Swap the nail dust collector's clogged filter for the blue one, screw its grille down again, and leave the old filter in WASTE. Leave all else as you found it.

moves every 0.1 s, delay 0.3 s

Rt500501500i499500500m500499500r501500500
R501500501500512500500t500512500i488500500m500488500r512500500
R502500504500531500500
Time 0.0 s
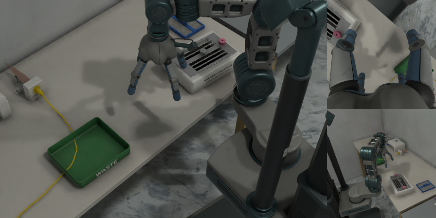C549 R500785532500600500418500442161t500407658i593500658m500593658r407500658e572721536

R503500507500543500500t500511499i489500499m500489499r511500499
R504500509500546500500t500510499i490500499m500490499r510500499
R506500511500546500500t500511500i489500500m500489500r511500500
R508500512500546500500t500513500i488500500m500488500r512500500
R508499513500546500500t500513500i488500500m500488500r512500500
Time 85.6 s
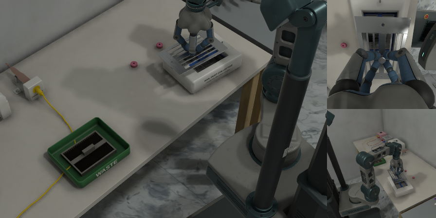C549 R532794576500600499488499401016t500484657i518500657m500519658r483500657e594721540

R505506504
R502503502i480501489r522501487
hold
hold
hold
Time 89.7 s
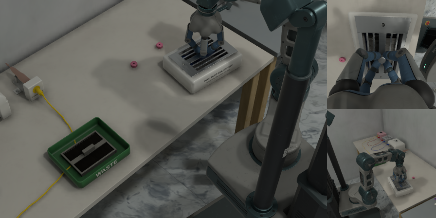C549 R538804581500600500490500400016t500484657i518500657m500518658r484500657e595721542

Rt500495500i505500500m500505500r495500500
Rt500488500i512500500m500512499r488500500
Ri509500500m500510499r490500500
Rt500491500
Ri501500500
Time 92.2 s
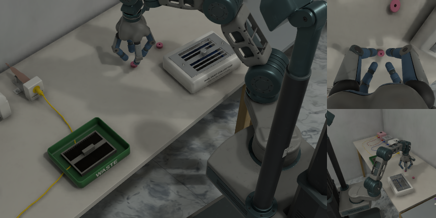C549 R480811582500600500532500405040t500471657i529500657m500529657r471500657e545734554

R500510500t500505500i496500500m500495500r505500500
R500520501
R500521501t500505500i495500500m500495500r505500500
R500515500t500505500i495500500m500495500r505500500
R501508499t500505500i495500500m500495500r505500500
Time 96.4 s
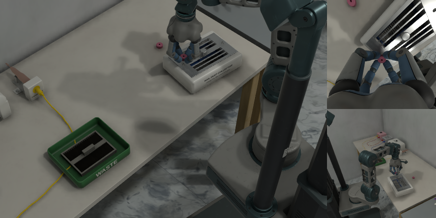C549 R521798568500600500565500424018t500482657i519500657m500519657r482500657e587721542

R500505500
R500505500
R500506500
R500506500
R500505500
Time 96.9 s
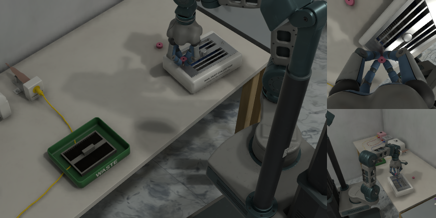C549 R521801568500600500565500424018t500482657i519500657m500519657r482500657e586721542

R500504500
hold
hold
R500501500500523500500
R500500500500546500500
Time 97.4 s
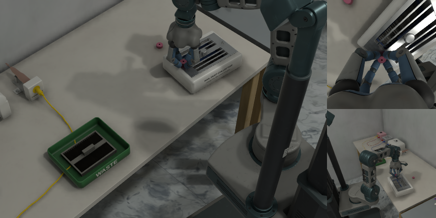C549 R521804568500600500565500424018t500482657i519500657m500519657r482500657e586721542

R500500500500554500500
R500501500500555500500
R500500500500555500500e501502502
R500500500500555500500
R500500500500555500500
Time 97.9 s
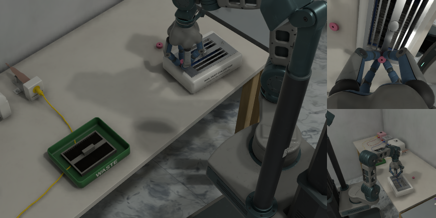C549 R521804568500600500495500400018t500482657i519500657m500519657r482500657e586721542

R500501500500555500500
R500500500500555500500
R499500500500556500500
R499500500500555500500
R499500500500555500500
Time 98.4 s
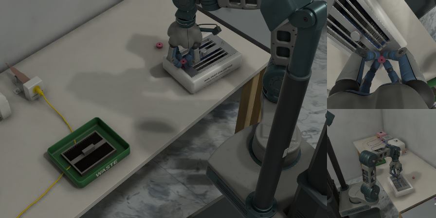C549 R521804568500600500412500453018t500482657i519500657m500519657r482500657e586721542

R499500500500555500500
R499500500500555500500
R499500500500555501500
R499500501500555501500
R499500501500555500500e500500502
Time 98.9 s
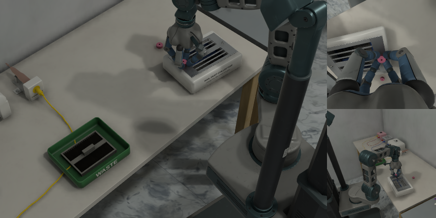C549 R521804568501600500415500552018t500482657i519500657m500519657r482500657e585721542

R499500501500555500500
R499500501500556501500
R499500501500556501500
R499500501500555500500
R499500501500555500500
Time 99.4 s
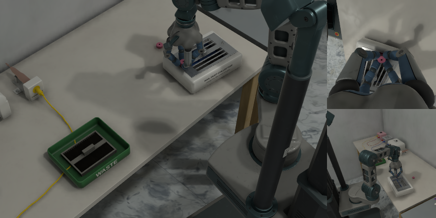C549 R521804568500600500502500600018t500482657i519500656m500519657r482500657e585721541

R500500501500555500500
R500500501500555500500
R500500501500556500500e501500501
R500500501501552500500t500507497i490500495m500488494r511500494
R500500501501533500500t500502499i497500498m500496498r504500498
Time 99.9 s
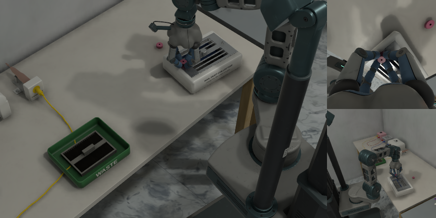C549 R521804568500600499587500550018t500482657i519500656m500519657r482500657e584721540

R500500501500513500500t500499500i501500500m500501500r499500500
Rt500497500i503500500m500503500r497500500
R501500500500495500500t500495500i505500500m500505500r495500500
R501500500500475500500t500493500i507500500m500506500r494500500
R500500500500456500500i504500501
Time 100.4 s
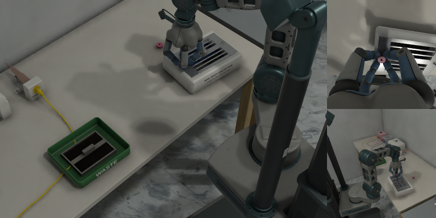C549 R521804568500600500600500501022t500480657i520500657m500521658r479500657e585721541

R500500500500447500500t500497500i502500501
R500500500500445500500m500501500r499500500
R500500500500444500500
R500500500500444500500
R500500500500445500500i501500500
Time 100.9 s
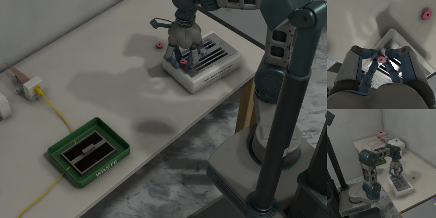C549 R521804568500600500572500569034t500473657i526500657m500527658r474500657e585721541

R500500500500445500500
R500500500500445500500
R500500499500445500500
R500500500500445500500
R500500500500445500500
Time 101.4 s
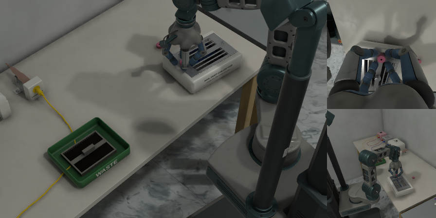C549 R521804568500600500476500597034t500473657i527500658m500527658r474500657e586721541

R500500500500445499500
R500499500500445499500
R500500500500445500500
R500500500500445500500
R500500500500445500500
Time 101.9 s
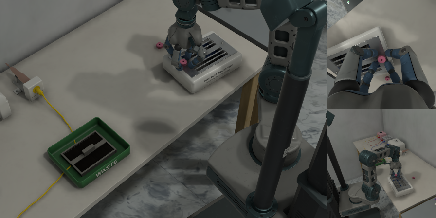C549 R521804568500600500404500529034t500473657i527500658m500527658r474500657e586721542

R500500500500445500500
R500500500500445500500
R500500500500445500500
R500500500500445500500
R500500500500445500500
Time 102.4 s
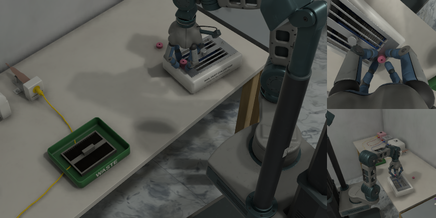C549 R521804568500600500426500432034t500473657i527500658m500527658r474500657e586721542

R500500500501445500500
R500500500501445500500t500504500i495500500m500495500r505500500
R500499500500445500500
R500500500500449500500t500504500i495500500m500495500r505500500
R500500500500468500500t500504500i495500500m500495500r505500500
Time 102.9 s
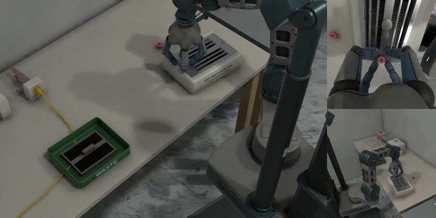C549 R521804568500600500521500402033t500474657i526500658m500526658r474500657e586721542

R500500500500488500500t500504500i495500500m500495500r505500500
R500500500t500504500i495500500m500495500r505500500
Rt500504501i499500500m500499500r500500499
R500500500500505500500t500502498i495500497m500495497r506500497
R500501500500524500500t500506496i489500494m500489494r512500494
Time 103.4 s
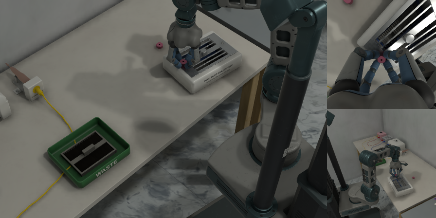C549 R521804568500600500565500424021t500480657i520500658m500520658r480500658e586721542

R500501500500544500500t500509494i484500491m500483491r517500491
R500500500500553500500i485500492r516500492
R500499500500555500500t500508496e502502502
R500499500500555500500
R500499500500555500500
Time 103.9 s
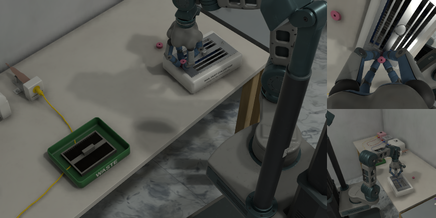C549 R521804568500600500516500401018t500481656i518500657m500518657r481500657e586721542

R500499500500555500500
R500499500500555500500
R500499500500556500500
R500499500500555500500
R500499500500555500500
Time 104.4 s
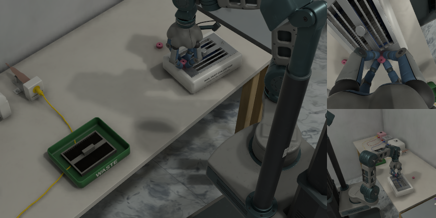C549 R521804568500600500423500436018t500481656i518500657m500518657r481500657e586721542

R500499500500555500500
R500499500500555500500
R500499500500555500500
R500499500500555500500
R501499500500556500500
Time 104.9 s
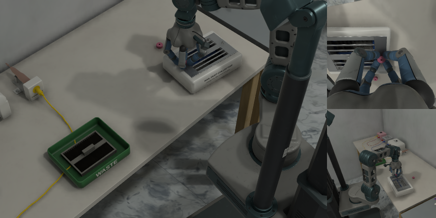C549 R521804568500600500406500533018t500481656i518500657m500518657r481500657e586721542

R501499500500556500500
R500499500500555500500
R500499500500555500500e502501502
R500499500500555501500
R501499500500555501500
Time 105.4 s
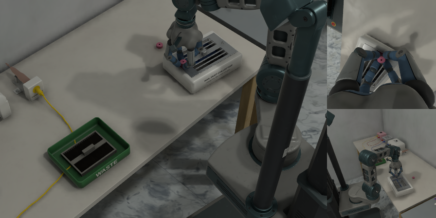C549 R521804568500600500481500598018t500481656i518500657m500518657r481500657e585721541

R500499500500555500500
R500499500500555500500
R500499500500555500500
R500499500500555500500
R500499500500552500500t500506498i489500495m500488495r512500495
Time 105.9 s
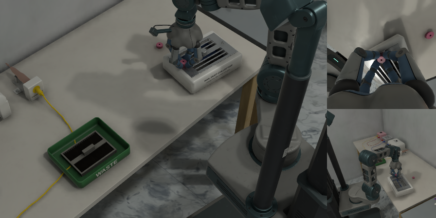C549 R521804568500600500575500566018t500481656i518500657m500518657r481500657e585721541

R500499500500533500500t500502499i496500498m500496498r504500498
R500499500500512500500t500499500i501500500m500501500r499500500
Rt500497500i503500500m500503500r497500500
R500499500500496500500t500495500i505500500m500505500r495500500
R500499500500476500500t500493500i507500500m500507500r493500500
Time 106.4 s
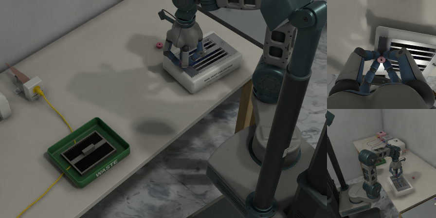C549 R521804568500600500600500501020t500480657i519500657m500520658r480500658e585721540

R500500500500456500500t500496501i505500500m500505500r495500500
R500500500500446500500
R500500500500445500500
R501500500500445500500
R501500500500445500500
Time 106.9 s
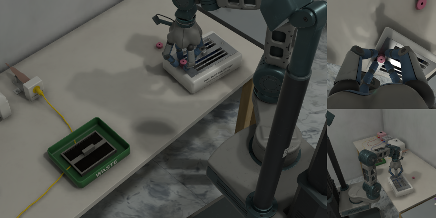C549 R521804568500600500584500554034t500474657i526500657m500526658r474500658e585721541

R500500500500445500500
R499500500500445500500
R500500500500445500500
R500500500500445500500
R500500500500445500500
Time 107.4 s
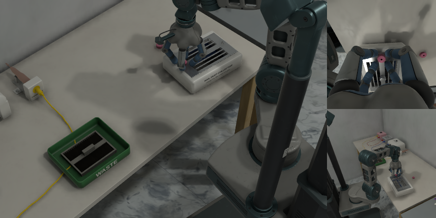C549 R521804568500600500497500600034t500474658i526500657m500526658r473500658e585721541

R500500500500445500500
R500500500500445500500
R500500500500445500500
R500500500500445499500
R500500500500445499500
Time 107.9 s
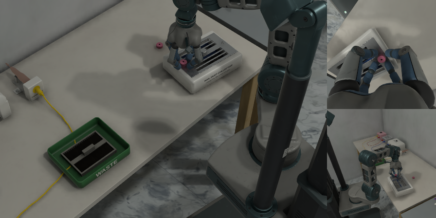C549 R521804568500600500412500548034t500474658i526500657m500526658r473500658e586721541

R500500500500445500500
R500500500500445500500
R500500500500445500500
R500500500500445500500
R500500500500445500500
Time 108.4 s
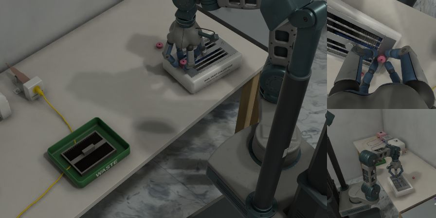C549 R521804568500600500414500449034t500474658i526500657m500526658r473500658e586721542

R500500500500444500500
R500499500500445500500
R500499500500445501500t500505500i496500500m500495500r505500500
R500500500500445501500
R500500500500449500500t500506500i496500500m500495500r505500500
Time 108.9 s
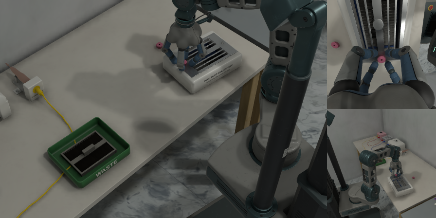C549 R521804568500600500500500400034t500474658i526500657m500526658r473500658e586721542

R500500499501468500500t500506500i495500500m500495500r505500500
R500500499501488500500t500506500m500495500r505500500
R501500500500498500500t500501500i495500500m500495500r505500500
Rt500503499i499500500m500498499r502500499
Rt500507496i494500497m500493496r507500496
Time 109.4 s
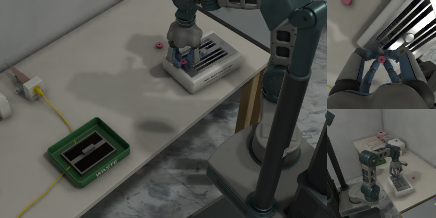C549 R521803568500600500565500424021t500481659i521500657m500520658r480500658e586721542

R500501500500504500500t500511495i489500494m500487493r513500493
R500501500500523500500t500513493i485500492m500483491r517500491
R500500500500544500500t500512494m500484492r516500492
R500500500500554500500
R500499500500555500500t500511495r515500493e501502502
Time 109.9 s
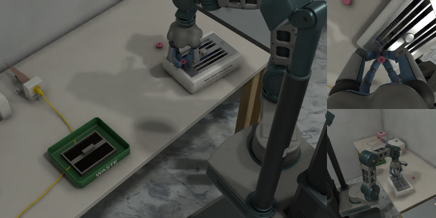C549 R521804568500600500553500415018t500482658i519500657m500519657r481500657e586721542

R500499500500555500500
R500500500500555500500
R500500500500555500500
R500499500500555500500
R500500500500555500500
